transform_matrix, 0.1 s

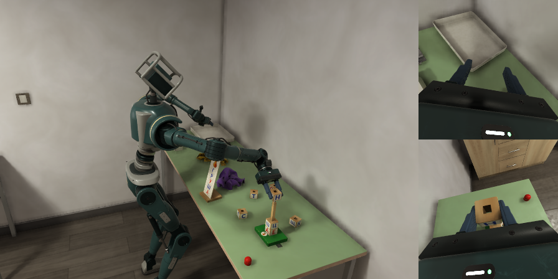R 448 -604 239, -2 -80 -60, -100 2 1, 44. L 524 435 226, 62 53 -57, 66 -76 1, 70. Base. Camera -296 -1579 1013, 35 85 -39, 93 -38 2
right matrix: -0.006 -1.000 -0.019 0.448 -0.602 0.019 -0.798 -0.604 0.798 0.007 -0.602 0.239; gripper: 0.044
left matrix: 0.427 0.656 0.623 0.524 0.379 -0.755 0.535 0.435 0.821 0.008 -0.571 0.226; gripper: 0.070
base: 0.000 0.000 0.000

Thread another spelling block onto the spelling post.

right matrix: -0.006 -1.000 -0.016 0.448 -0.600 0.017 -0.799 -0.604 0.800 0.005 -0.600 0.220; gripper: 0.038
left matrix: 0.427 0.656 0.622 0.524 0.380 -0.755 0.535 0.435 0.821 0.008 -0.572 0.226
